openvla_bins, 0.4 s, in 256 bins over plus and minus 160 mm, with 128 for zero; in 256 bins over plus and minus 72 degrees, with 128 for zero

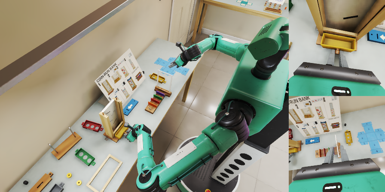R 186 -214 1255, -52 24 82, 53 -66 53, 22. L -119 255 1237, -55 22 81, 52 -67 53, 15. Base. Camera 1936, -1 -63 -78

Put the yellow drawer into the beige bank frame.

128 128 128 128 128 128 51 127 127 128 127 128 128 22 128 128 128
